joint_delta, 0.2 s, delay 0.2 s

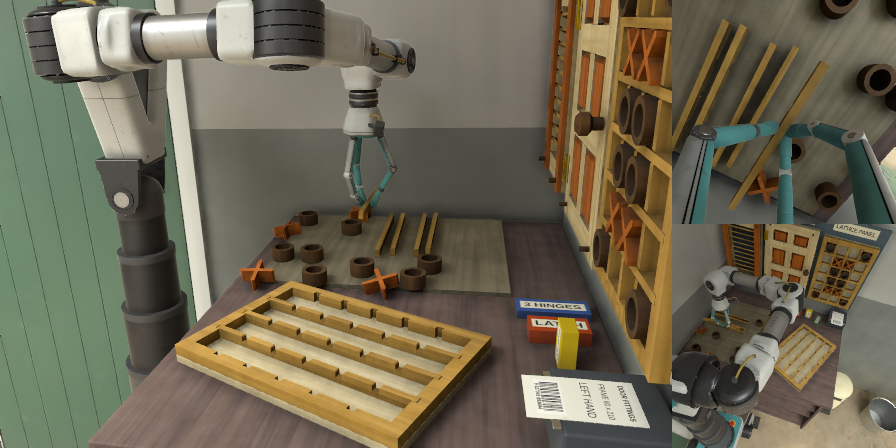R joints 92 14 -101 88 -88 79 77, 474 79 95, 0 0 -100, -100 6 0, 5, tips 0 -13 198, 5 5 198, -5 5 197. Torso joints 436. Base. Camera 600 -1120 458, -15 93 -32, 99 14 -4

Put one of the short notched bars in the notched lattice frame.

R521599505564501508485495t500510497i491493496m509493496 B500500500
